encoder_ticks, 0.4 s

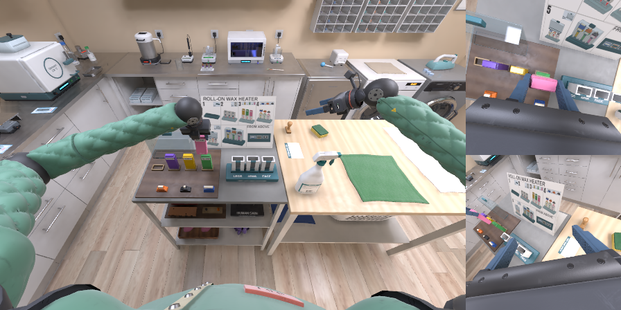R joints 36 63 -30 114 -97 54 -9, 783 -335 1262, 54 59 -60, 71 -71 -6, 110. L joints 59 46 -67 122 -131 92 69, 715 154 1150, 40 1 -92, 2 -100 0, 50. Torso joints 914. Base. Camera 143 -1 1672, 67 1 -74, 2 -100 0
2453,2761,1702,3342,950,2660,1945,110,2716,2568,1282,3435,555,3098,2828,50,914,0,0,2048

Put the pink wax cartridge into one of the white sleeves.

2453,2761,1702,3344,948,2660,1946,110,2738,2441,1246,3405,518,3158,2899,38,915,0,0,2048
